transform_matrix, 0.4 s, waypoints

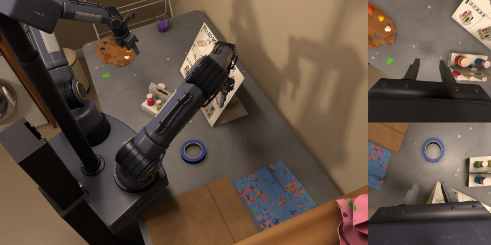R 481 -150 243, -26 -3 -96, -11 99 0, 52. L 468 350 243, 26 3 -97, 11 -99 0, 46. Base. Camera -164 -715 1250, 39 46 -80, 70 -71 -8
right matrix: -0.959 -0.114 -0.261 0.481 -0.109 0.994 -0.032 -0.150 0.263 -0.002 -0.965 0.243; gripper: 0.052
left matrix: 0.960 0.108 0.257 0.468 0.104 -0.994 0.028 0.350 0.259 0.000 -0.966 0.243; gripper: 0.046
base: 0.000 0.000 0.000

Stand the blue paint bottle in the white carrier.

done
